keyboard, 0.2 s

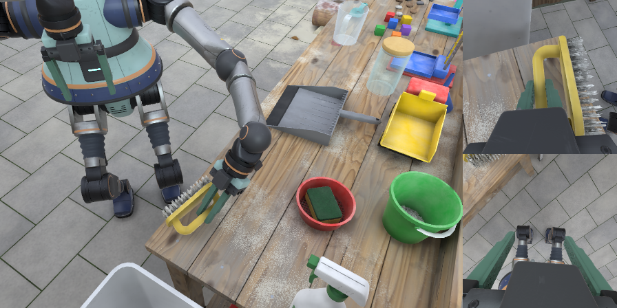R -301 432 558, 0 100 0, -97 0 -25, 80. L -56 669 397, -49 80 -34, -70 -13 70, 17. Camera 731, 1 75 66, 100 -1 0

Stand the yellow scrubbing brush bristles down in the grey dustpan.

L> d18 r13 w22 k3 q2 l4 x17
